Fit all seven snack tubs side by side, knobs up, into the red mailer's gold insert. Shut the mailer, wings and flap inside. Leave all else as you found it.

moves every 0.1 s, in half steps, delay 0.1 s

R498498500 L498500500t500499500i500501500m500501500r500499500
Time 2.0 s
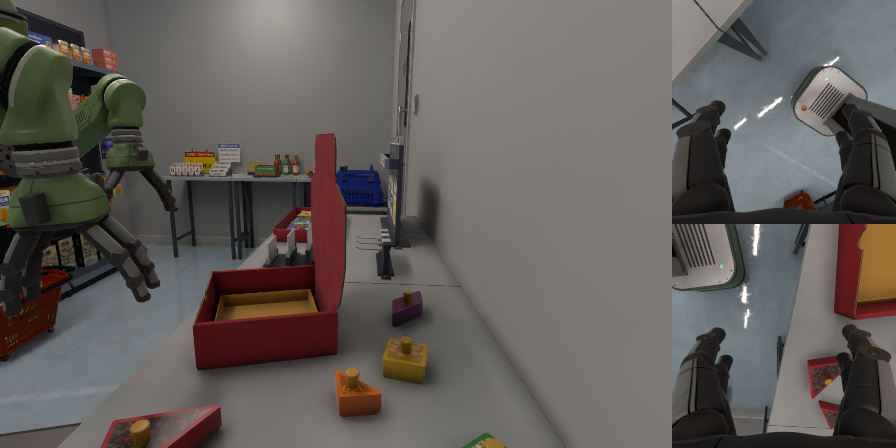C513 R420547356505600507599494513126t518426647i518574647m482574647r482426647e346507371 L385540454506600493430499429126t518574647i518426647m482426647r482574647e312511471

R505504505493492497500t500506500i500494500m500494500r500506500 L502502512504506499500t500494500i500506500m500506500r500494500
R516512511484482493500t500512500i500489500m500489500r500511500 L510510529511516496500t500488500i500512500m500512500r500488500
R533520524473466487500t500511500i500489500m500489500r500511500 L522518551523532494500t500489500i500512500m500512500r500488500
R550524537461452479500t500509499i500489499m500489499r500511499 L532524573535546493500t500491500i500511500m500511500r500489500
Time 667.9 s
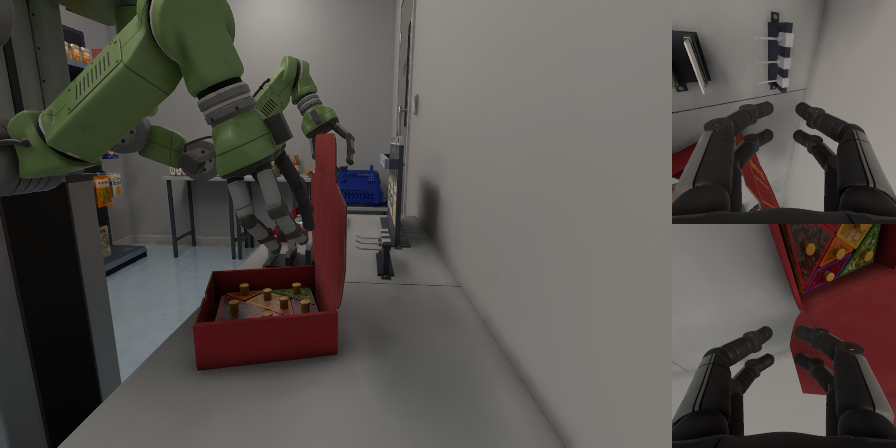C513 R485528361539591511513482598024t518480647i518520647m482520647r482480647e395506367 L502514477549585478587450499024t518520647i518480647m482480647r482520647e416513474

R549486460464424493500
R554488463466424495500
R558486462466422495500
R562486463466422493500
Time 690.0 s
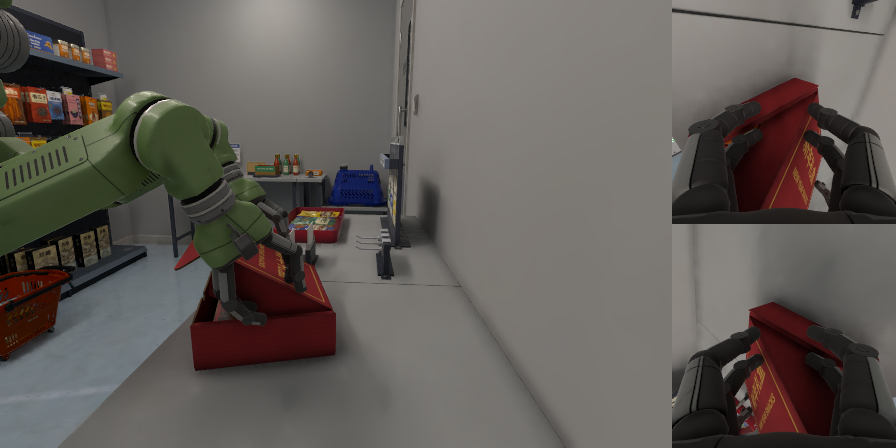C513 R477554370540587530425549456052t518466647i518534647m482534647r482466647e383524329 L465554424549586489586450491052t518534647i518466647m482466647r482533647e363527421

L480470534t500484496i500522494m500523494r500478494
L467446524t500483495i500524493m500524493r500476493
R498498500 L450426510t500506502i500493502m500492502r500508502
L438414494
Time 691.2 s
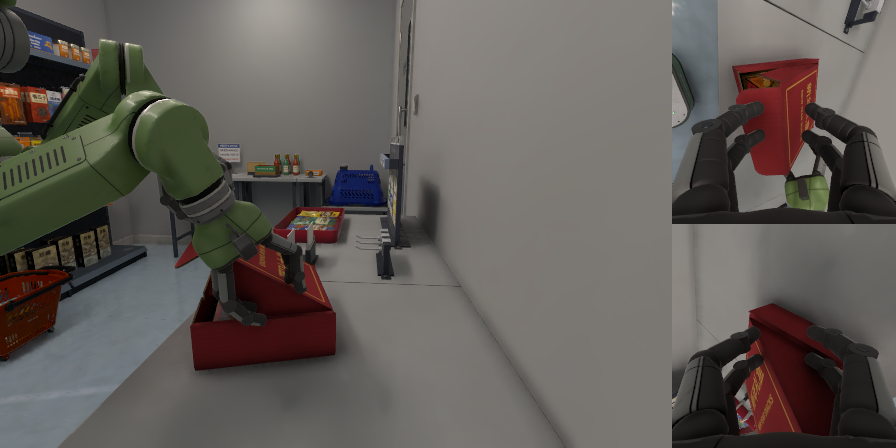C513 R477554369540587530425549456052t518466647i518534647m482534647r482466647e383524328 L445529406549587504587451510046t518531647i518470646m482469646r482530647e354520415

L496522483
R498500502500500498500
hold
hold
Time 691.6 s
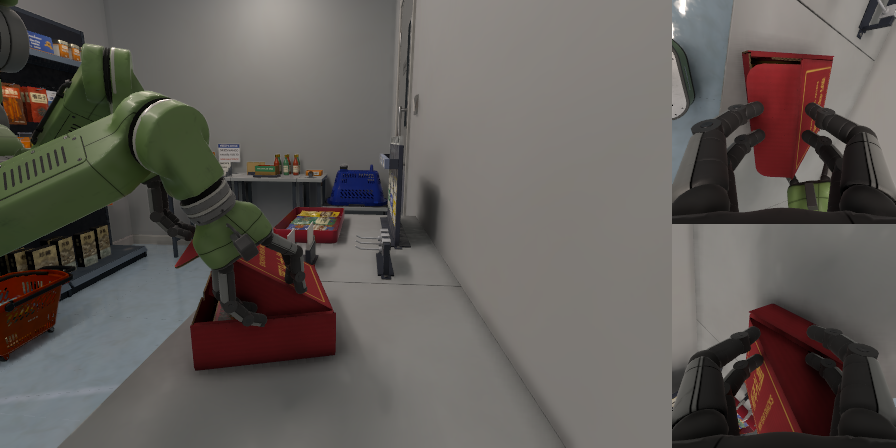C513 R478554369540587530425549456052t518466647i518534647m482534647r482466647e383524328 L444534398545589510587454519046t518531647i518469646m482469646r482530647e355520414

hold
hold
L500500502
R498498502
hold
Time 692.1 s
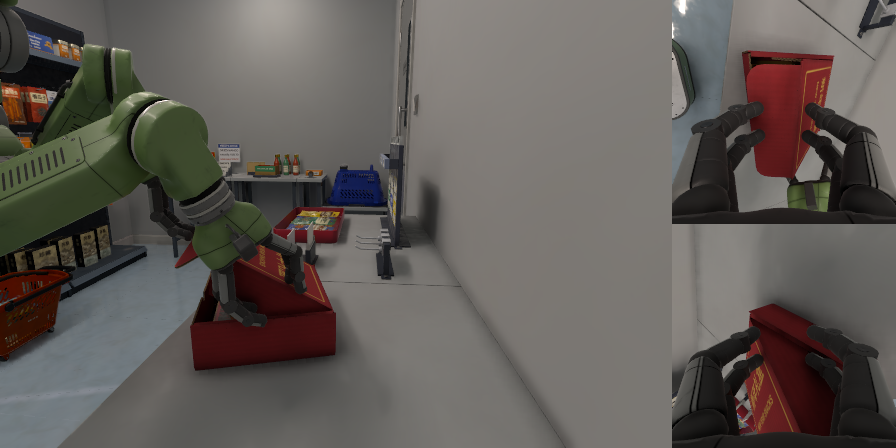C513 R478554369540587530425550456052t518466647i518534647m482534647r482466647e383524328 L444534399545589510587454519046t518531647i518469646m482469646r482530647e355520414

hold
L504506502
R500498500502502500500 L508512503
R511490489502504500500 L508512503
R525480481504510502500 L504510502
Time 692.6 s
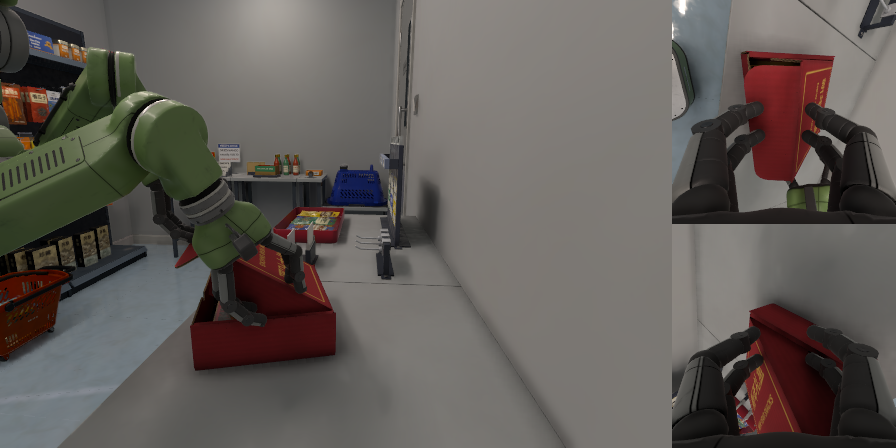C513 R478554369540587530425550456052t518466647i518534647m482534647r482466647e383524328 L445536399545589510587454519046t518531647i518469646m482469646r482530647e355521414

R542480485511526505500 L502508500
R553488495519542510500m500499500 L502506500500500498500
R561492498523550513500 L502504500
R564492502523552511500 L502504500
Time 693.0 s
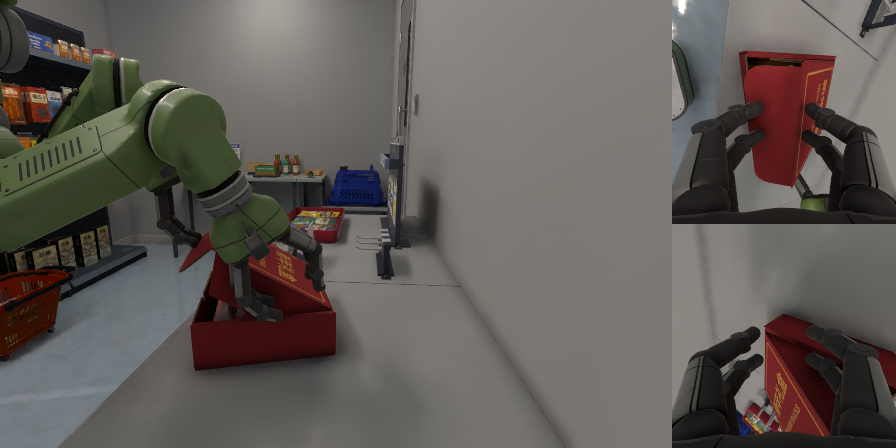C513 R486551366541586529417549474052t518466647i518534647m482535647r482466647e389521329 L446537399545589510587454519046t518531647i518469646m482469646r482530647e355521414

R570498517521548511500 L502506500500500498500
R576504536519542508500 L500506500m500500501
R577512556511526505500 L500506502500500498500
R575518572 L502506502
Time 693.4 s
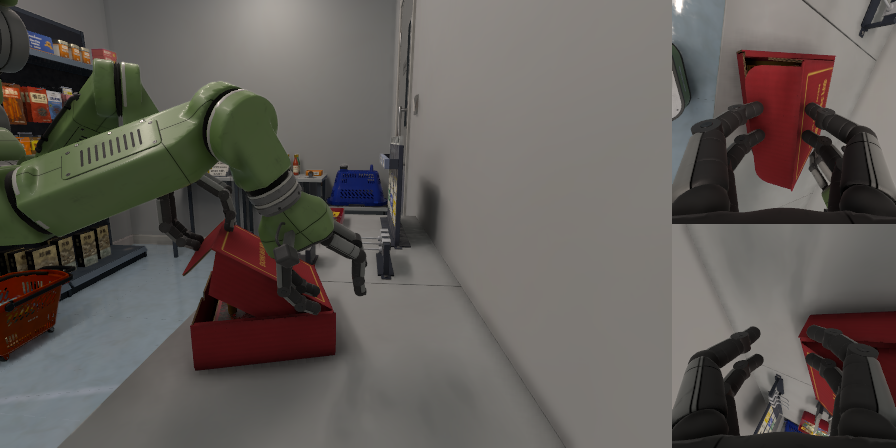C513 R501551370544585528410542511052t518466647i518534647m482534647r482466647e401515332 L446538399546588510586453519046t518531647i518469646m482469646r482530647e355522414

R570524580 L504510502500500498500
R560530580 L504514501
R533540573 L506520501501500496500
R507548559 L508526503
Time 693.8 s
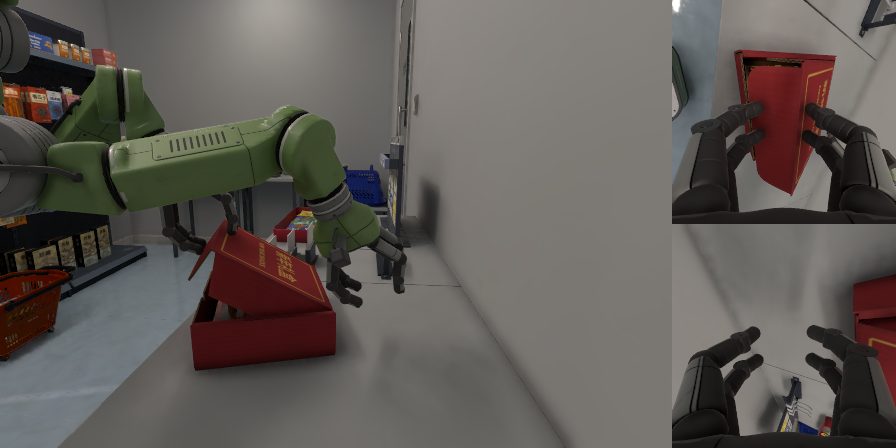C513 R516556385544586528410541516052t518466647i518534647m482534647r482466647e416505342 L447541400547588510586452518046t518531647i518469646m482469647r482531647e354523414

R489546539 L508530503501500494500
R483534522 L506528501503500494500
R487518508 L504528501503498492500m500501499
L504528501501500492500r500501500
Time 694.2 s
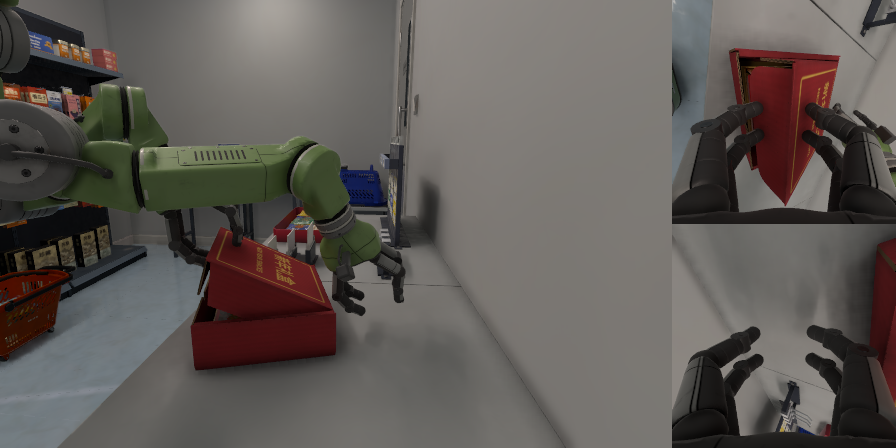C513 R516565394544585527410541516052t518466647i518534647m482534647r482466647e418504346 L449546400550586511584449518047t518531647i518469646m482468647r482531647e352526415

L502518500501500494500
L502506500
Lt500500499m500502500
Li500501500m500503500
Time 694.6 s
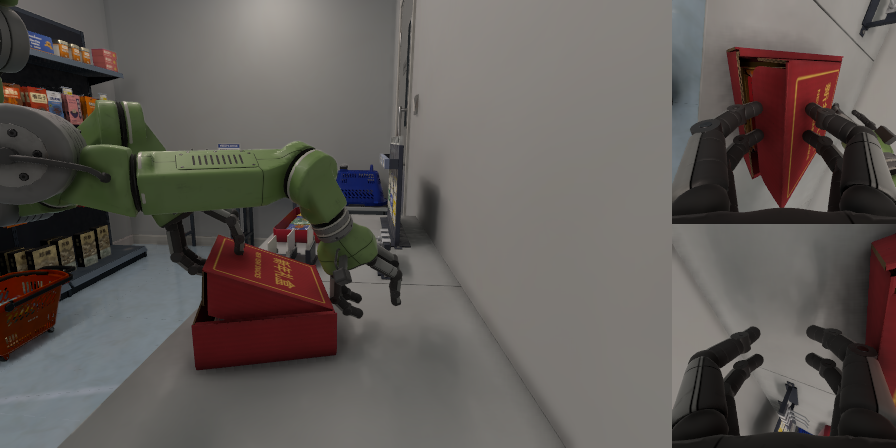C513 R516566395544585528410541516051t518466647i518533647m482534647r482466647e418504347 L450550400553584512582446518047t518531647i518468646m482468646r482531647e350527416

hold
Ri500502500 L500502498500500498500i500502501
Ri500502499 L498508498501500494500t500498500i500504500m500505499r500496499
L498514498501500492500t500494499i500509498m500509498r500491498
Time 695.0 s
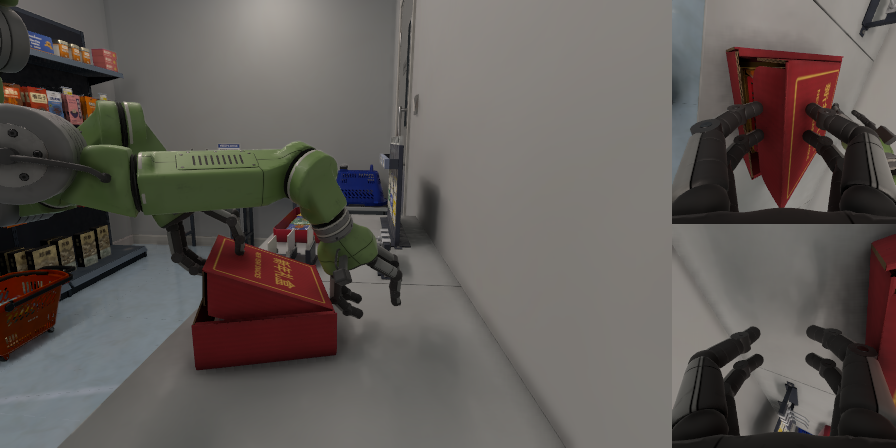C513 R516566395544585528410541516051t518466647i518533647m482534647r482466647e418504347 L450550400553584512582446518047t518531646i518469646m482468646r482531647e350528416

L498518498501502490500i500508498
L496518498502502488500m500507499
R496498499i500503500 L490518497t500498500i500505499m500505499r500495499
L487516494500500502500t500500501i500503500m500502500r500497500
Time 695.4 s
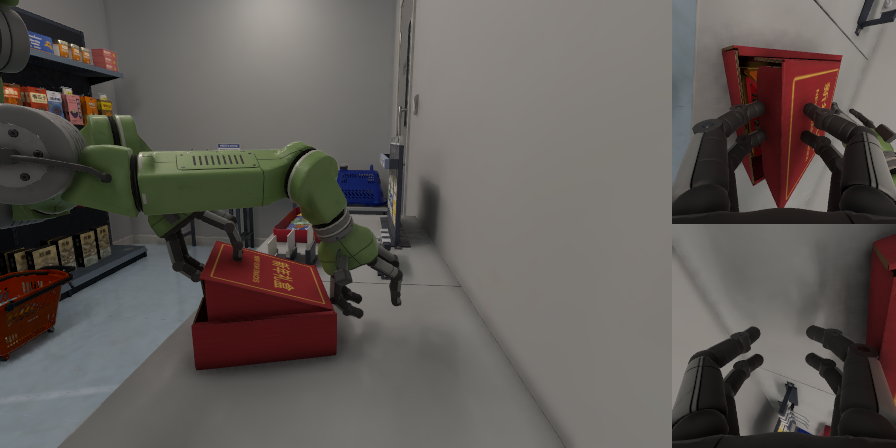C513 R516566395544585528410541516051t518466647i518533646m482534647r482466647e418504347 L450553400559580512578440517041t518528645i518471646m482471646r482528646e345529417

Ri500503500 L487512494499500508500i500501500m500501500r500499500
L488506496497500510500t500500501i500499500m500499500r500499500
L490504497496500512500m500499500r500498500
L492504497498500512500t500499499r500498500
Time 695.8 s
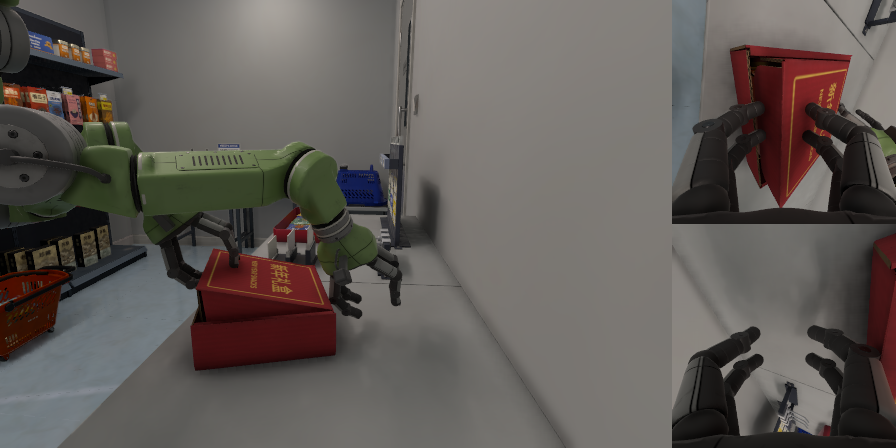C513 R516566395544585528410541516052t518466647i518534646m482534647r482466647e417505347 L448556399556582512580443517045t519531647i518470646m482470646r482531646e344529418

L494504497498500512500i500501500r500498500
Ri500501501 L494506499496502512500t500497499i500502500m500502500r500497500
L494514499497502510500t500494499i500506499m500506499r500493499
Ri500499501 L494522497499500506500t500493499i500507499m500508499r500490498
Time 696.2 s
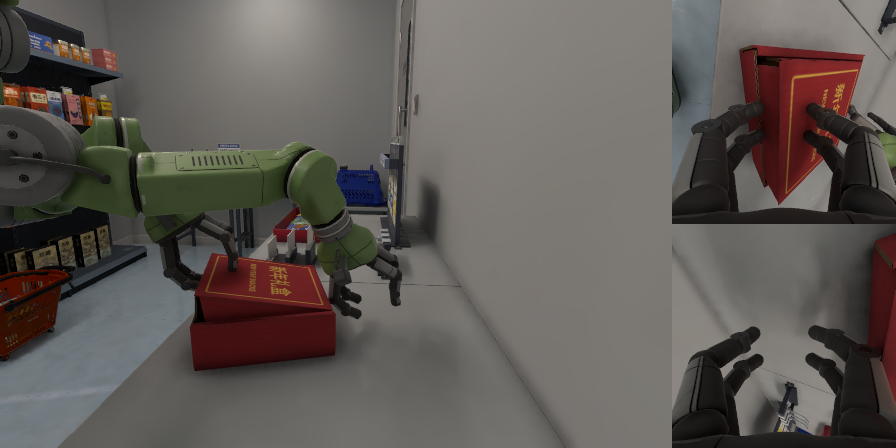C513 R516566395544585528410541516053t518466647i518536646m482534647r482466647e417505347 L446557399549587510585450518046t519532646i518470646m482469646r482532647e347528417

R498498500i500498500 L492530497t500493499i500506499r500489498
L494538499500500502500t500496500i500501501m500500501r500492499
L496542499t500498500i500497502r500494499
L498546500t500499500i500493503m500493503r500495499
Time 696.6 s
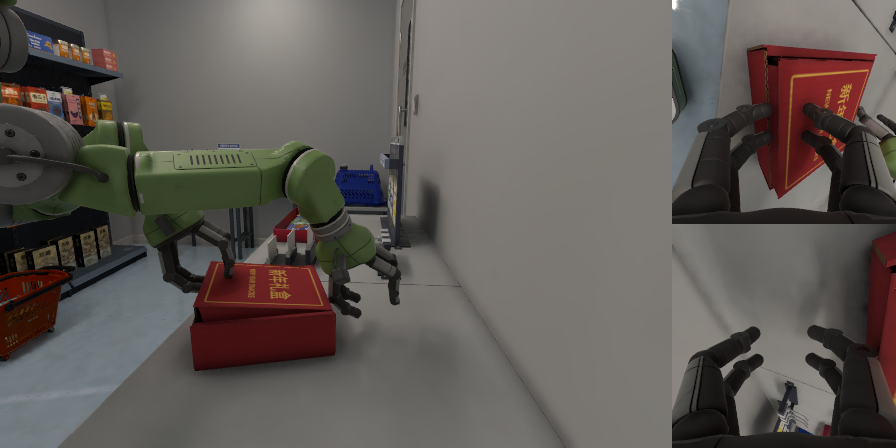C513 R515566395545585528411542516052t518466647i518534647m482534647r482466647e417504347 L445559399547588509586452518032t519528646i518480643m482480643r482530647e347529417

Lt500499500m500490504r500496499
Li500488505
L504538502m500487506r500495500
Ri500502500 Lt500498500
Ri500503499 L504536502i500490505m500490505r500497500
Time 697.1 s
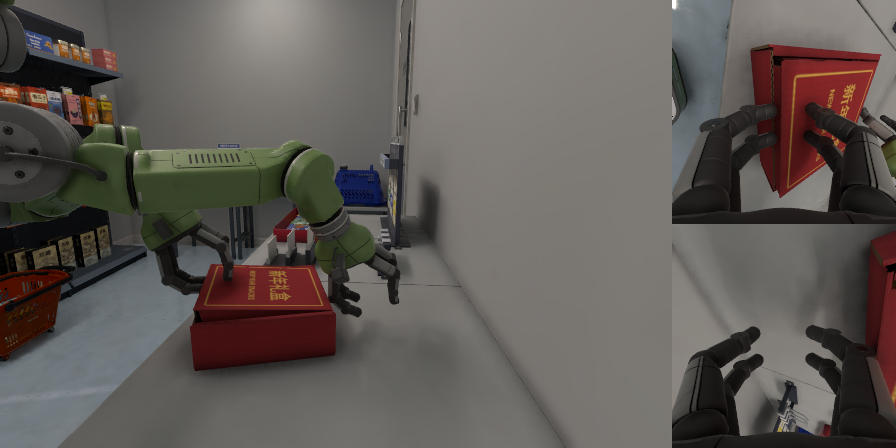C513 R515566395545585528411542516050t518466647i518532647m482534647r482466647e418504347 L444560399547588509586452518031t519531647i518485641m482485641r482533647e346529417

L500526500t500499500i500497502m500497502r500499500
L494514499t500501500i500499500m500499500r500501500
Ri500503500 L492502497t500501500r500501500
Ri500503500 L490492497t500501500i500496501m500496501r500501500
R498494500500500498500i500500501 L490488497500498500500t500501499i500495501m500495501r500502499
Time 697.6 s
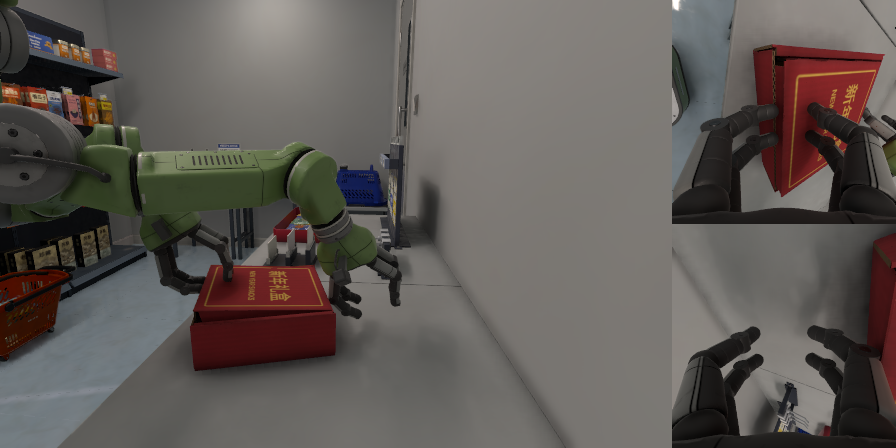C513 R516567395544586527410541516053t518466647i518535646m482534647r482466647e418504347 L444561398546588509586453518032t519534647i518486640m482486640r482535647e345529417

L492490497t500505499i500490502m500490502r500505499
Li500484504m500484504r500505500
Ri500499500 Lt500503500i500484505m500484505r500502500
R498500498 Li500487504m500487504
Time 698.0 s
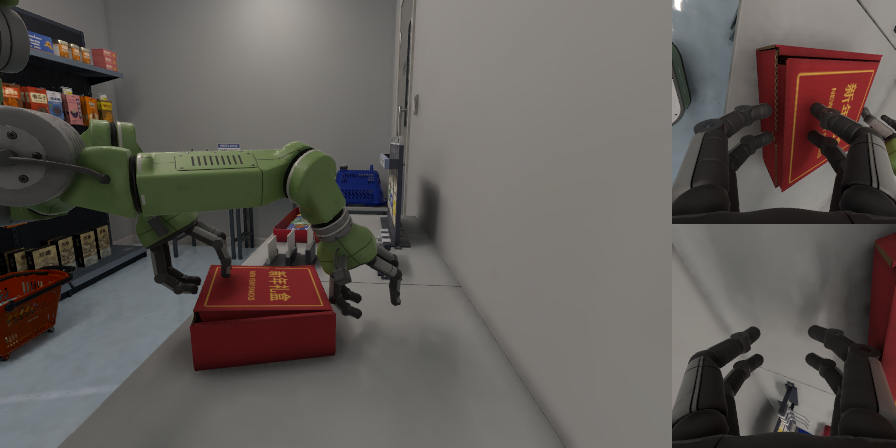C513 R516566395545585527411542516053t518466647i518535647m482534647r482466647e417505347 L442559398546588510586453519046t519538646i518476642m482476642r482538646e345528417

L500502500r500499500
L496510499i500496501m500496501
R498498500 L494520499
L494524499m500498500
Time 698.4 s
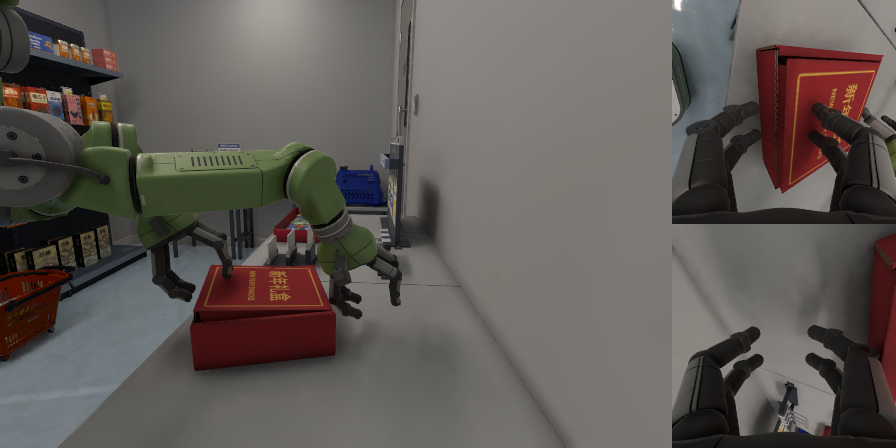C513 R516566395545585527411542516052t518466647i518535647m482534647r482466647e417505347 L443560398546588510586453519058t519538647i518464646m482464646r482539646e345528418

L494522499i500499500
L496520499
L498516500r500498500
L498510500t500499500
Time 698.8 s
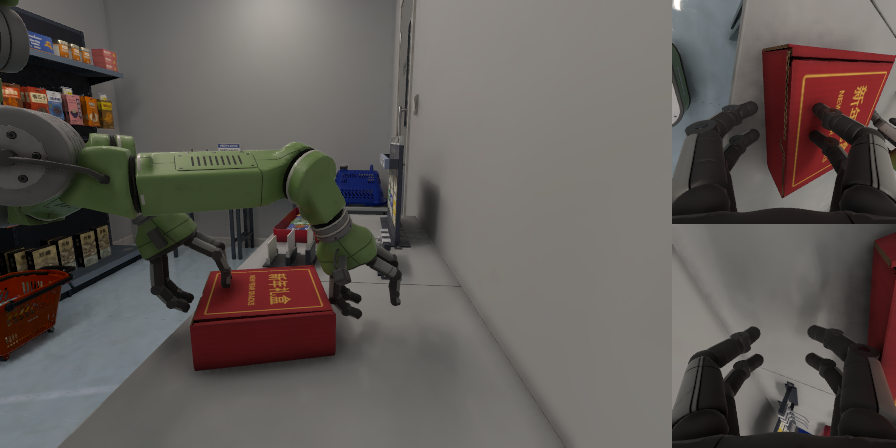C513 R516566395545585527411542516052t518466647i518535647m482534647r482466647e417505347 L442565398546588510586453519061t519539647i518463647m482462647r482540647e343529418

hold
Lt500498500r500497500
hold
R500496498 L498498500t500502500i500496500m500497500r500501500
R505484493 L496486499t500504500i500495500m500495500r500503500
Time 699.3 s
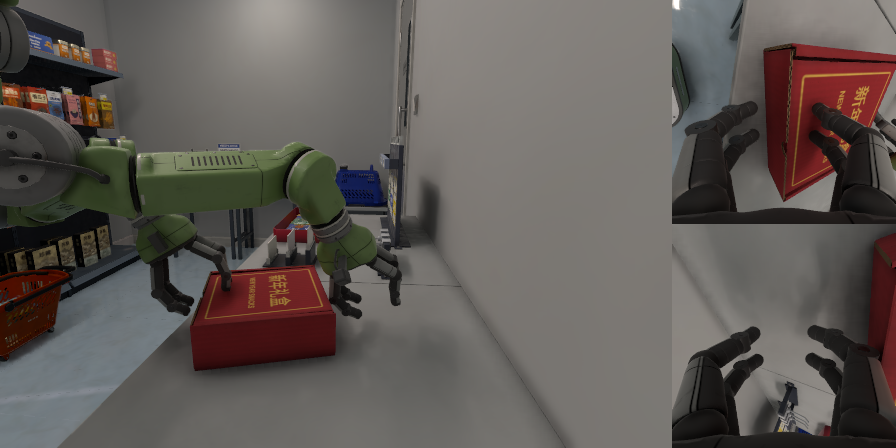C513 R516566395545585527411542516052t518466647i518535647m482534647r482466647e417505347 L442566398546588510586452519060t519539647i518462647m482462647r482539647e343530418

R512466483 L495466505t500505500i500495500
R518442470 L489446521t500503500r500503500
R519424458 L481434538
R516416452 L473430553e488492502
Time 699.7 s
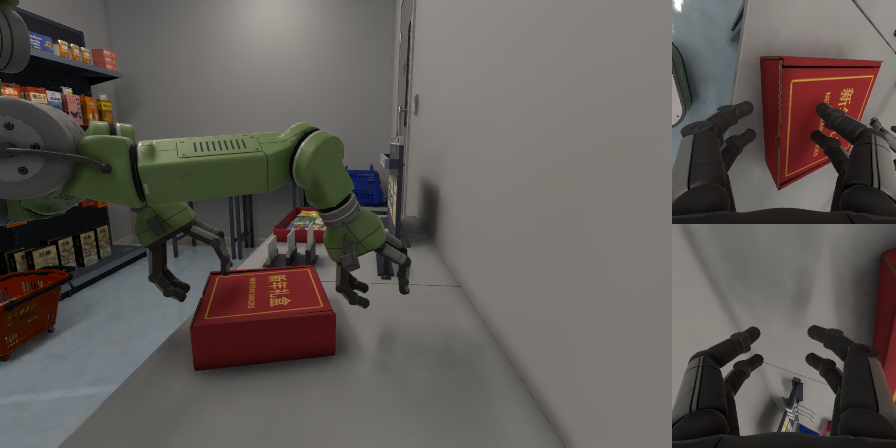C513 R519558390545585528411542516052t518466647i518535647m482534647r482466647e419503345 L440558401546588510586453519070t519543647i518458647m482458647r482542647e343528418

R514420453 L470430561502500500500
R511436463 L470436561
R507456475 L473442557
R504478486 L480454546
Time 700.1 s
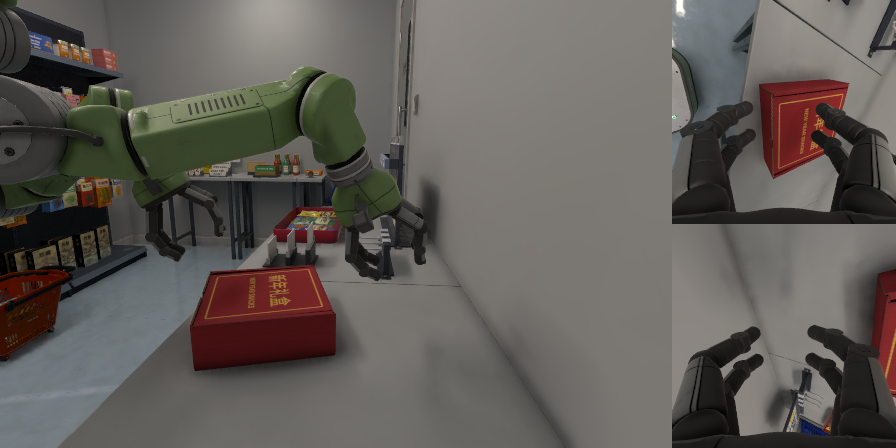C513 R522544382545585528411542516052t518466647i518535647m482534647r482466647e421499341 L435546412546588510586453519070t519543647i518457646m482457647r482542647e339526419

L486468530
L492484515
R498498500
hold
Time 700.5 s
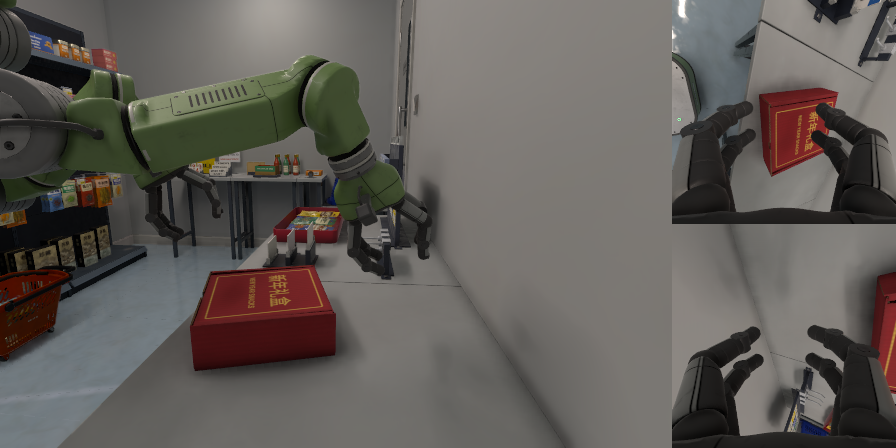C513 R523541381545585528411542516052t518466647i518535647m482534647r482466647e421497340 L432539419546588510586453519070t519543647i518457646m482457647r482543647e338524419

hold
hold
hold
hold
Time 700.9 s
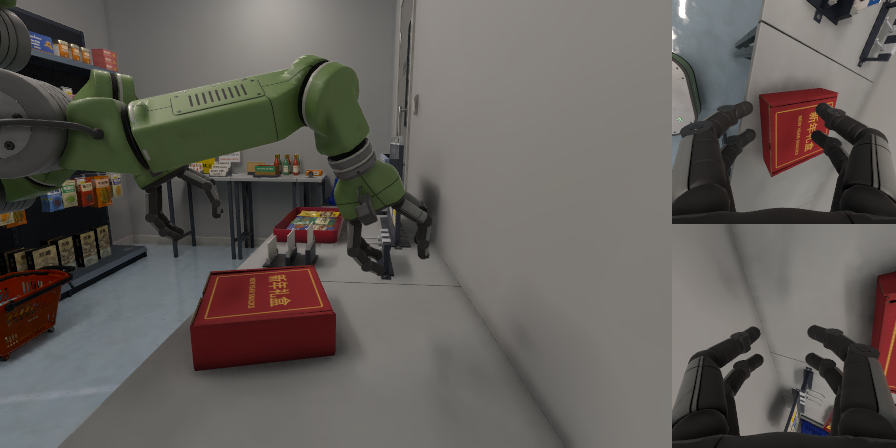C513 R523541381545585527411542516052t518466647i518535647m482534647r482466647e421497340 L432539419546588510586453519070t519543647i518457646m482457647r482543647e338524419

hold
hold
hold
hold
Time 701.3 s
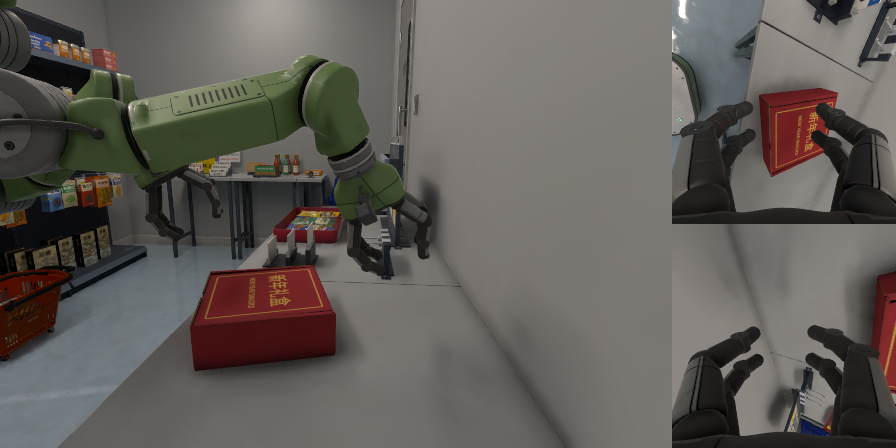C513 R523541381545585527411542516052t518466647i518535647m482534647r482466647e421497340 L432539419546588510586453519070t519543647i518457646m482457647r482543647e338524419

done
